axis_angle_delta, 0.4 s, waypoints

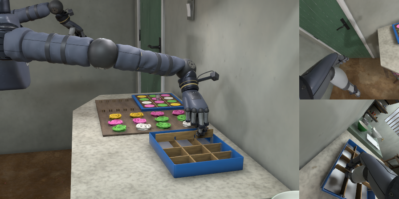R 653 -456 52, -1 -4 -100, -9 -99 4, 0, tips 15 40 124, 24 54 125, 7 54 125, -10 43 56, -22 41 51. L 380 480 265, 0 0 -100, -88 -48 0, 96, tips 15 12 123, 21 -106 124, 4 -106 125, -13 -107 122, -28 -104 102. Base. Camera 148 -1454 436, 31 92 -24, 95 -32 0

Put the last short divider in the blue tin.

right position: -0.1 0.0 -0.5; rotation: -0.46 -0.88 0.11 0.3; thumb: 0.1 1.5 -0.6; index: -0.2 -0.8 -0.3; middle: -0.1 -0.7 -0.4; ring: 0.0 0.0 0.0; little: 0.0 0.0 0.0
left position: 0.0 0.0 0.0
